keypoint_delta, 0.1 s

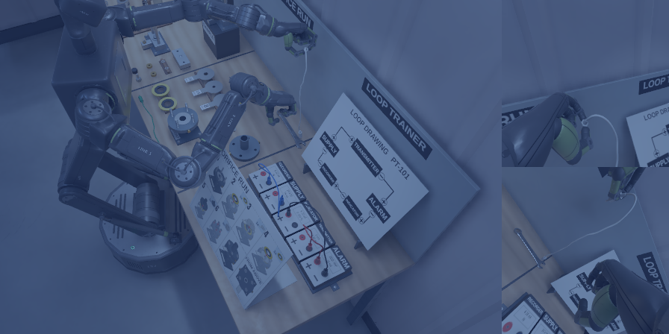R 101 1006 875, 24 94 -23, 80 -6 60, 16, tips 17 25 106, 17 69 108, 6 44 74, -10 40 66, -22 40 59. L 181 889 1060, 53 76 -37, -83 38 -41, 2, tips 16 -34 106, 19 -59 107, 7 -45 62, -11 -43 55, -22 -42 51. Base. Camera 1294, 0 82 57, 100 1 0

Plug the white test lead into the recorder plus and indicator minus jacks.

R500500500496500497503499502t500500500i500500500m500500500r500500500l500500500 L500469489492503496486509493t501495497i501506497m500500500r500500500l501500500 B500500500
